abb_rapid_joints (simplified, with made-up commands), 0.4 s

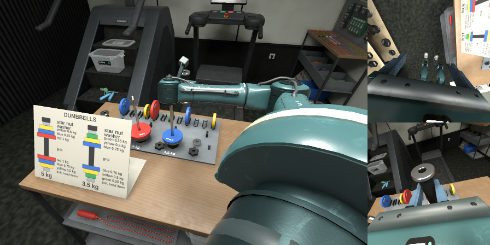R joints 48 70 -56 106 6 -93 -87, 503 -548 334, 44 -83 -35, -89 -46 0, 28. L joints 126 23 -115 63 123 -97 34, 547 180 496, 0 0 -100, 0 -100 0, 110. Torso joints 499. Base. Head -49 39. Camera 86 -65 658, 51 -59 -63, -75 -66 0
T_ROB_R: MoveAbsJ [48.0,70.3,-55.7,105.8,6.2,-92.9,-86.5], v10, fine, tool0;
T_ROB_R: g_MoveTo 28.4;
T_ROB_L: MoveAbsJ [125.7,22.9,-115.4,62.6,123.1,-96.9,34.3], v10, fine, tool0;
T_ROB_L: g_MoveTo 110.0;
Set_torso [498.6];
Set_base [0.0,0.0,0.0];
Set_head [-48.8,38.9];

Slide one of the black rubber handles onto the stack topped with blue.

T_ROB_R: MoveAbsJ [56.1,61.4,-57.7,101.4,4.7,-98.2,-91.8], v150, fine, tool0;
T_ROB_R: g_MoveTo 0.7;
T_ROB_L: MoveAbsJ [125.7,22.9,-115.3,62.7,123.1,-96.9,34.4], v10, fine, tool0;
Set_base [-0.1,0.0,0.0];
